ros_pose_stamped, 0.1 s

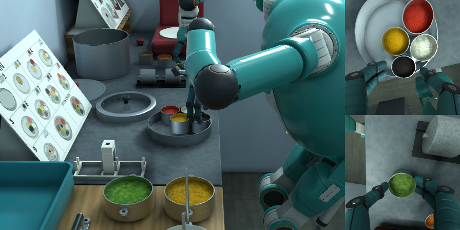R 397 -287 864, 0 0 -100, 98 22 0, 52, tips 0 -38 146, 12 32 147, -12 32 147. L 349 174 885, 1 0 -100, -31 -95 0, 70, tips 0 46 146, 12 -41 147, -12 -41 147. Base. Camera 327 1370 1463, 8 -89 -44, -100 -7 -3
right_pose: {position: {x: 0.3972, y: -0.2869, z: 0.8643}, orientation: {x: 0.625, y: 0.780, z: -0.001, w: 0.000}}
right_gripper: {position: 0.0522}
right_thumb: {thumb_x: 0.0000, thumb_y: -0.0376, thumb_z: 0.1455}
right_index: {index_x: 0.0115, index_y: 0.0316, index_z: 0.1470}
right_middle: {middle_x: -0.0115, middle_y: 0.0318, middle_z: 0.1470}
left_pose: {position: {x: 0.3491, y: 0.1744, z: 0.8854}, orientation: {x: -0.988, y: 0.156, z: -0.005, w: 0.001}}
left_gripper: {position: 0.0702}
left_thumb: {thumb_x: 0.0000, thumb_y: 0.0460, thumb_z: 0.1456}
left_index: {index_x: 0.0115, index_y: -0.0413, index_z: 0.1470}
left_middle: {middle_x: -0.0115, middle_y: -0.0413, middle_z: 0.1469}
base: {forward: 0.0000, left: 0.0000, turn_left: 0.000}

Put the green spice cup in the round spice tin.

right_pose: {position: {x: 0.3969, y: -0.2869, z: 0.8634}, orientation: {x: 0.625, y: 0.780, z: -0.001, w: 0.000}}
right_gripper: {position: 0.0375}
right_thumb: {thumb_x: 0.0000, thumb_y: -0.0326, thumb_z: 0.1445}
right_index: {index_x: 0.0115, index_y: 0.0276, index_z: 0.1460}
right_middle: {middle_x: -0.0115, middle_y: 0.0278, middle_z: 0.1461}
left_pose: {position: {x: 0.3523, y: 0.1871, z: 0.9104}, orientation: {x: -0.988, y: 0.156, z: -0.004, w: 0.001}}
left_gripper: {position: 0.0877}
left_thumb: {thumb_x: 0.0000, thumb_y: 0.0532, thumb_z: 0.1455}
left_index: {index_x: 0.0115, index_y: -0.0522, index_z: 0.1468}
left_middle: {middle_x: -0.0115, middle_y: -0.0519, middle_z: 0.1467}
base: {forward: -0.0002, left: -0.0001, turn_left: 0.000}
